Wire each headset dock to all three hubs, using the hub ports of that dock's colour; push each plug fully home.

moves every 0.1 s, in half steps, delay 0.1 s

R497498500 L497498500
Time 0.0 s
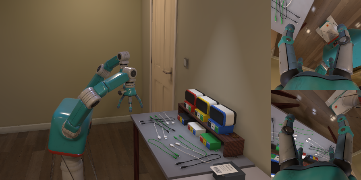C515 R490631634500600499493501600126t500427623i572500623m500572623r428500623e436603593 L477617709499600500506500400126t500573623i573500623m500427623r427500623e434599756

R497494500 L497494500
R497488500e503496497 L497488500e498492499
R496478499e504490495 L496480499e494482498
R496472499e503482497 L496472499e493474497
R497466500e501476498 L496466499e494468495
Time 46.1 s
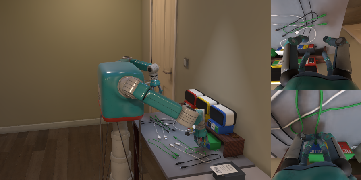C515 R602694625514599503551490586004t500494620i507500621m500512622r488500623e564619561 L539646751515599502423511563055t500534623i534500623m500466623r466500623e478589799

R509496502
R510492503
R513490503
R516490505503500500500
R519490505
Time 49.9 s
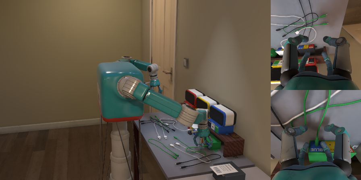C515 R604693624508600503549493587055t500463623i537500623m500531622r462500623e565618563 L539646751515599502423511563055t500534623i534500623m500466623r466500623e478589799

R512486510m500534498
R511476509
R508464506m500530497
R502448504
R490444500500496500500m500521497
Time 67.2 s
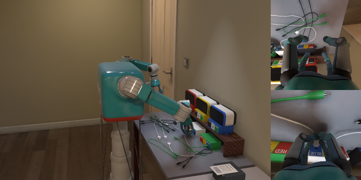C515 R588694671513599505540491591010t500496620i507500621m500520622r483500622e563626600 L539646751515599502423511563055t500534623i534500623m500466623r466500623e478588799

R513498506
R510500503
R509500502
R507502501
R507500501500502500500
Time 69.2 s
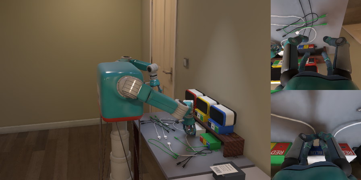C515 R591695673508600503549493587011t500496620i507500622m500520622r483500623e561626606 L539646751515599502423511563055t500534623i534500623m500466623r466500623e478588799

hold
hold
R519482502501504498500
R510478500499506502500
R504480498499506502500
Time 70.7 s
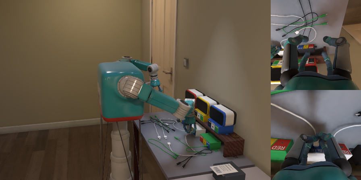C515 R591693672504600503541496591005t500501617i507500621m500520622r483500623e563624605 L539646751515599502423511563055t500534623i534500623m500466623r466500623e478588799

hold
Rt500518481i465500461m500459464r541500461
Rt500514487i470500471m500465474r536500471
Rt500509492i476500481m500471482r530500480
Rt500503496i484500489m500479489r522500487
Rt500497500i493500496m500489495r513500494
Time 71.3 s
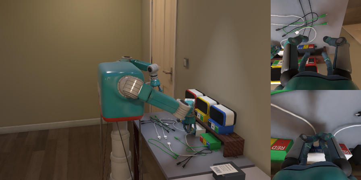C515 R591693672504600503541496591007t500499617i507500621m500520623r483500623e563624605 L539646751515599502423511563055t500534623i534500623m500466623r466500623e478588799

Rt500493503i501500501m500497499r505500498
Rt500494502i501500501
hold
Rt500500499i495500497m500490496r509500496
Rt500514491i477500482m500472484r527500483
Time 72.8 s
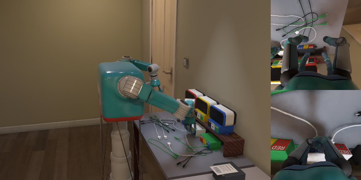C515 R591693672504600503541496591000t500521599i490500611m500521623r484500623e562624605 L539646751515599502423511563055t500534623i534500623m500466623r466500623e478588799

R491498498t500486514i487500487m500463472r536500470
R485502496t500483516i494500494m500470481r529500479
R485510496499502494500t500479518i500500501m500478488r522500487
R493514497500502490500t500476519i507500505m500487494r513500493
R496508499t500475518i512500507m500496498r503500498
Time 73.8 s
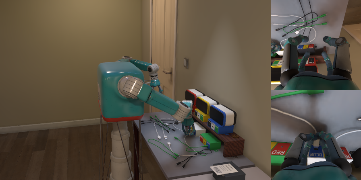C515 R589696671508600503541494591012t500496619i508500624m500521623r483500623e562627603 L539646751515599502423511563055t500534623i534500623m500466623r466500623e478588799

Rt500488503i509500501
Rt500488504i509500500
Ri508500500r517500492
Ri503500499r516500492
hold
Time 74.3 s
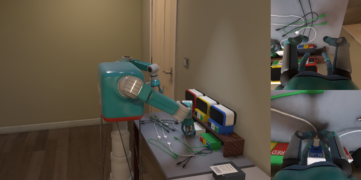C515 R589696671508600503541494591024t500484624i517500623m500521623r484500623e562627603 L539646751515599502423511563055t500534623i534500623m500466623r466500623e478588799

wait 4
R504492501498490506500
R512486502496482512500
R513490503497486507500
R507498503
R506502502500500500500
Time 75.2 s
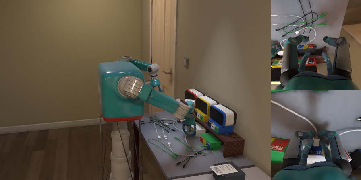C515 R591694672502600501533498594024t500484624i517500623m500521623r484500623e562624606 L539646751515599502423511563055t500534623i534500623m500466623r466500623e478588799

R506500499500502500500
R504498498500506500500
R507498498501510498500
R504496501503516490500
R503494505505520481500
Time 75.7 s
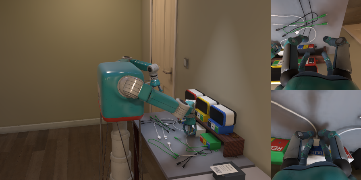C515 R592695672503600502538497593024t500484624i517500623m500521623r484500623e562625606 L539646751515599502423511563055t500534623i534500623m500466623r466500623e478588799

R505494507509514476500
R509494505509506476500
R512494502
R513494503
hold
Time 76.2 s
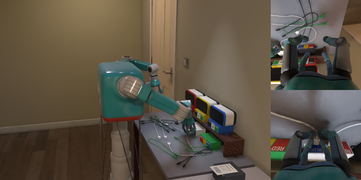C515 R593694673518598506544487589024t500484624i517500623m500521623r485500623e562626603 L539646751515599502423511563055t500534623i534500623m500466623r466500623e478588799

hold
hold
R509496502
Rt500506499i495500500m500499500r499500500
R512494502m500499500
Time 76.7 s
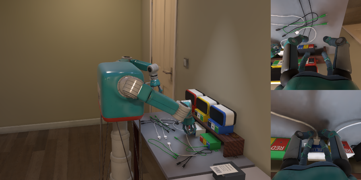C515 R593694673518598506544487589024t500484624i517500623m500521623r485500623e562626603 L539646751515599502423511563055t500534623i534500623m500466623r466500623e478588799

R516494503i495500500m500499500
R516496503t500504500i494500499
R519496505t500504500i494500499
R522496505501500496500i498500499
R525496505t500504501
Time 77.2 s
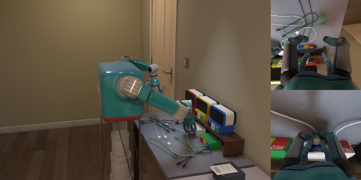C515 R594694673518598506544487589017t500492623i514500624m500522624r484500623e562626604 L539646751515599502423511563055t500534623i534500623m500466623r466500623e478588799

R526496506
R521496506t500512492i477500487m500479490r517500490
R513496503t500524480i461500470m500463475r534500475
R509496502t500531469i454500453m500454459r542500459
Rt500529472i456500455
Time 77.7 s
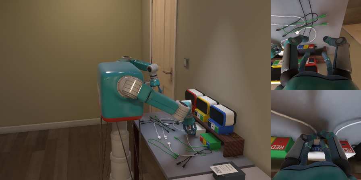C515 R594694673519598506544487589012t500496622i512500623m500522623r485500622e562626603 L539646751515599502423511563055t500534623i534500623m500466623r466500623e478588799

Rt500527474m500454460
Rt500525477
Rt500523478m500454459
R513494503
R516494503
R520494504
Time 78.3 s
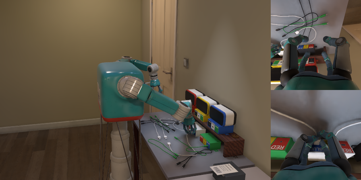C515 R594694673518598506543487589008t500500619i512500623m500522623r486500622e562626603 L539646751515599502423511563055t500534623i534500623m500466623r466500623e478588799

R525494505
R529492506
hold
R532492505
hold
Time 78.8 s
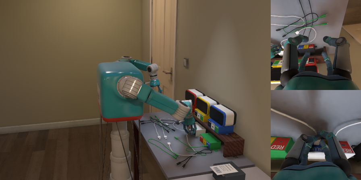C515 R594694673517598505543488590009t500500619i512500623m500522623r486500622e562626604 L538646751515599502423511563055t500534623i534500623m500466623r466500623e478588799

R532494508
hold
R528494507
R517494504
R513494503
hold
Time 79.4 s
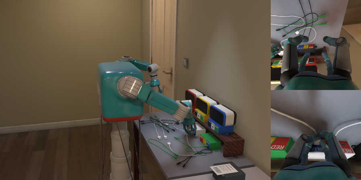C515 R594694673518598506543487589008t500500619i512500623m500522623r486500622e562626603 L539646751515599502423511563055t500534623i534500623m500466623r466500623e478588799

hold
Rt500511492i466500472
Rt500489500i494500494
Rt500488498i509500499
Rt500487498
Rt500483501i509500499
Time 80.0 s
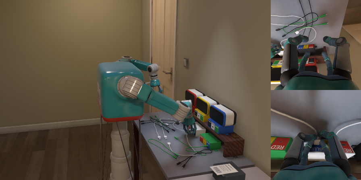C515 R594694673518598506543487589017t500491617i516500622m500522623r486500622e562626603 L539646751515599502423511563055t500534623i534500623m500466623r466500623e478588799

Rt500489504i506500501
Rt500495504i502500501
hold
hold
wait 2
R512494502506500487500
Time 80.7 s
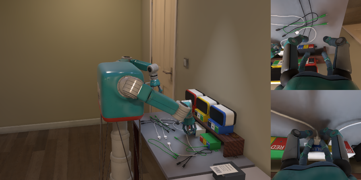C515 R594694673518598506543487589029t500480621i522500623m500522623r486500622e562626603 L539646751515599502423511563055t500534623i534500623m500466623r466500623e478588799

R512492502509496479500
R517492504508498484500
R525490507
R526490509
R525490507
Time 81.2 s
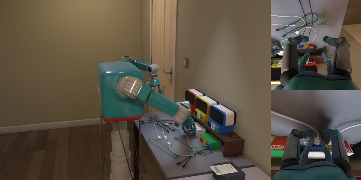C515 R594695673525596509540481590029t500480621i522500623m500523623r487500622e562628600 L538646751515599502423511563055t500534623i534500623m500466623r466500623e478588799

R521490506e506490502
R513490506
hold
R512490504
hold
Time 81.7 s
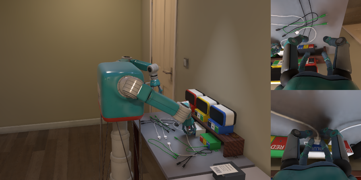C515 R594695673526596510540480590029t500480621i522500623m500523624r487500622e562627599 L539646751515599502423511563055t500534623i534500623m500466623r466500623e478588799

hold
R510490503
R506492502
R503492503
R502492501
R500492500
hold
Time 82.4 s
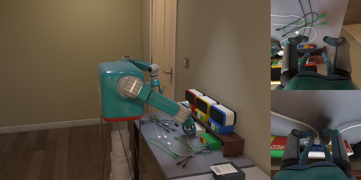C515 R594695673526596510540480590029t500480621i522500623m500523624r487500622e562627599 L539646751515599502423511563055t500534623i534500623m500466623r466500623e478588799

hold
hold
R509492502500500500500
R516490505
R523490506500500500500
R529490508498500499500
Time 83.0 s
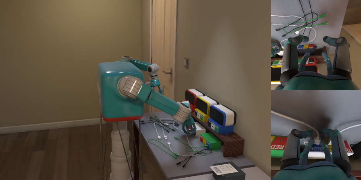C515 R594695673525596509539481590029t500480621i522500623m500523624r487500622e562627600 L539646751515599502423511563055t500534623i534500623m500466623r466500623e478588799

R531492510498500499500
R531492510500500497500
R531492510500500497500
R529492508
R518492507
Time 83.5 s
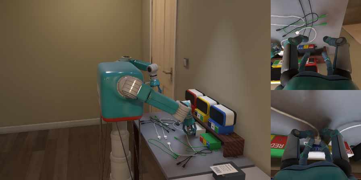C515 R594694673521597507538486592030t500480621i522500623m500523624r488500622e562626602 L538646751515599502423511563055t500534623i534500623m500466623r466500623e478588799

R506492502503504493500
R499492502505504494500
R493492499504504495500
R493492499
hold
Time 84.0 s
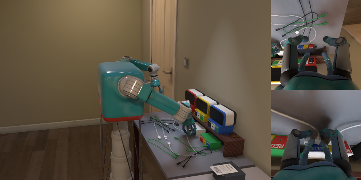C515 R594694673525597508538483591030t500480621i522500623m500523624r488500622e562627600 L539646751515599501423511563055t500534623i534500623m500466623r466500623e478588799

hold
R493494499
R491494498
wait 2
R493494499m500471484r524500483
R497494500m500499500r501500500
Rt500498500i502500500m500501500r499500500
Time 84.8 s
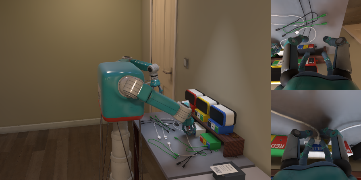C515 R594694673525597508539483591030t500480621i522500623m500524624r487500622e562627600 L539646751515599502423511563055t500534623i534500623m500466623r466500623e478588799

Rt500497500i503500500m500502500r497500500
Rm500502499r498500499
Rt500499500r498500499
R499498502t500501500
hold
hold
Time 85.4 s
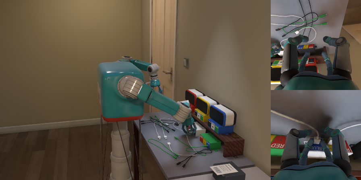C515 R594694673525596508539482590035t500478621i525500623m500527623r483500622e562627600 L539646751515599502423511563055t500534623i534500623m500466623r466500623e478588799

hold
R498498506498512512500
R498498509496522520500
R498498509497518513500
Rm500501501r501500500
R502498501m500503501r503500500
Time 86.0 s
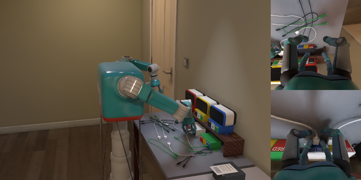C515 R593694674517599504550488586032t500478621i525500623m500524623r481500623e561626605 L539646751515599502423511563055t500534623i534500623m500466623r466500623e478588799

hold
R502498501499500502500t500500502i497500500m500496500r500500501
R504498501498500506500i496500500m500495500r499500500
R504498501497500510500t500501502m500494500
R504498501498500509500t500504501i496500501m500499500
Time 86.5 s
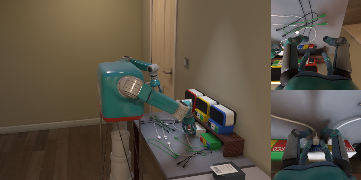C515 R593694674513599503551491586029t500478623i522500623m500521624r480500623e561626606 L539646751515599502423511563055t500534623i534500623m500466623r466500623e478588799

R504498501498500506500t500505500i496500500
Rt500506500i495500500
R506500502t500506500i494500500
R510500503501500498500t500505500i495500500
R516500503501500496500t500506500i495500500
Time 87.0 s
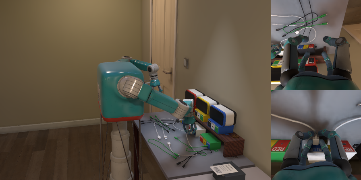C515 R593694674511599503551492586020t500487623i516500623m500521624r480500623e561625607 L539646751515599502423511563055t500534623i534500623m500466623r466500623e478588799

R522500505t500506500i494500500
R528500507t500505500i494500500
R531500507i494500500
R533500507t500501499i493500499
Rt500510495i487500493m500489495r511500496
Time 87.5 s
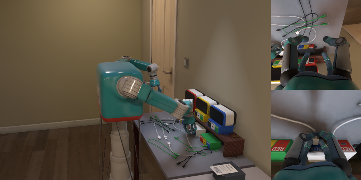C515 R593694674512599503551491586016t500490624i511500625m500520623r480500623e561625608 L538646751515599502423511563055t500534623i534500623m500466623r466500623e478588799

R533500507500500500500t500523485i470500477m500471482r529500482
R525500505t500532473i459500457m500459465r541500465
R517500504t500533469i458500452m500457459r543500459
R516498503t500532471m500457460
Rt500529473i460500455r543500460
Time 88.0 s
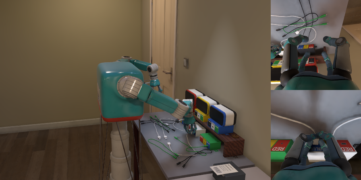C515 R593694674512599502551492586009t500496621i509500623m500518623r482500623e561625607 L539646751515599502423511563055t500534623i534500623m500466623r466500623e478588799

hold
hold
R507498501
R500498500
R493498499
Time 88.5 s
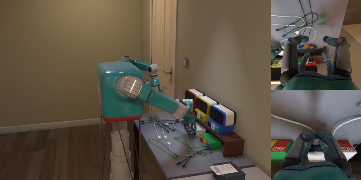C515 R593694674512599503551492586009t500496621i509500623m500519623r482500623e561626607 L539646751515599502423511563055t500534623i534500623m500466623r466500623e478588799

R488498498
R488498498
hold
hold
R488496498
R487496497
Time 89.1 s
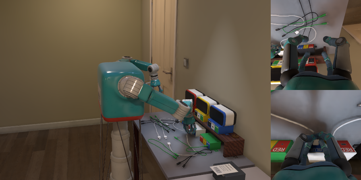C515 R593694674512599503551491585009t500497620i508500622m500519623r482500623e561626606 L539646751515599502423511563055t500534623i534500623m500466623r466500623e478588799

R487496497
hold
hold
Rt500526477i462500460m500458463r540500464
Rt500521483i467500470m500463472r535500473
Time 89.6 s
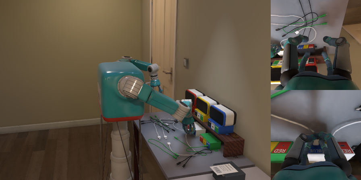C515 R591694674512599503551492586009t500497620i508500622m500519623r482500623e561626605 L539646751515599502423511563055t500534623i534500623m500466623r466500623e478588799

Rt500520485i468500472m500465474r534500475
hold
R500494500
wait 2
R503496500
R507496501
R510496503
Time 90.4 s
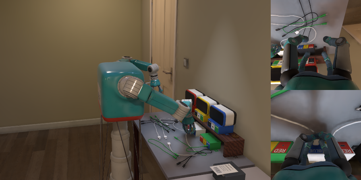C515 R591694674512599503551492586009t500497621i508500623m500519623r482500623e561626605 L539646751515599502423511563055t500534623i534500623m500466623r466500623e478588799

R515494504t500522483i466500469m500463472r535500473
R517494504t500524480i463500464m500460467r538500468
R520496504t500527476i461500458m500458462r541500463
R519496505t500528474i460500455m500457459r542500460
R523496506
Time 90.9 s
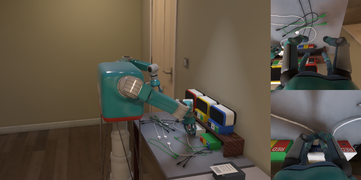C515 R593694674511599502551493586009t500496621i508500623m500519623r482500623e561625608 L539646751515599502423511563055t500534623i534500623m500466623r466500623e478588799

hold
hold
R517496504
R512496502
R510496503
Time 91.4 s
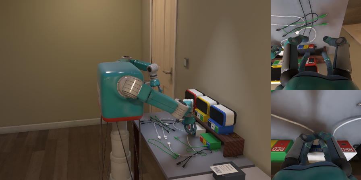C515 R593694674510599502551493586009t500496621i508500623m500519623r482500623e561626607 L539646751515599502423511563055t500534623i534500623m500466623r466500623e478588799

hold
hold
R509496502t500524479i464500462m500460465r539500466
Rt500505493i483500484m500477484r522500485
R506496502t500479502i514500499m500504498r495500498e504494498
R504496501t500471503i525500501m500515500r484500500e505494497
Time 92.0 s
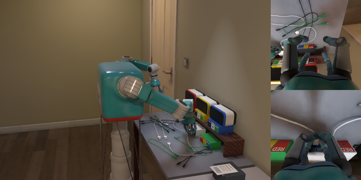C515 R593694674511599502551492586010t500496619i509500622m500519623r482500623e561625607 L539646751515599502423511563055t500534623i534500623m500466623r466500623e478588799

R500496500t500467504i528500501m500517500r482500500
Rt500483501i519500502m500519501r483500501
Rt500495500i508500500m500518501r486500501
R506498499i501500500m500518501r490500500
R504496501m500518501r499500500
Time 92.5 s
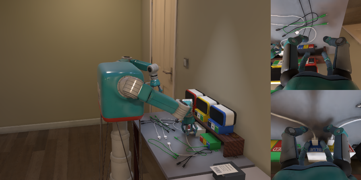C515 R592694674512599503550491586048t500465623i534500623m500527622r462500623e562625606 L539646751515599502423511563055t500534623i534500623m500466623r466500623e478589799

R504492501m500519501r504500500
R503482500m500518501r506500500
R501470498m500517501
R493456497m500515501
R484448492
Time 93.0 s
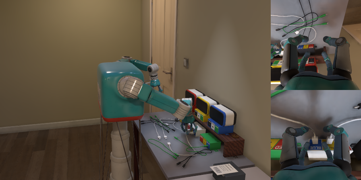C515 R592690674513599503550491586061t500466623i534500623m500540623r465500623e563624604 L539646751515599502423511563055t500534623i534500623m500466623r466500623e478588799

R467452468m500497500
R458454440500500500500m500489500
R466458418500498500500m500488500
R478458407500496500500
R485458405500496500500
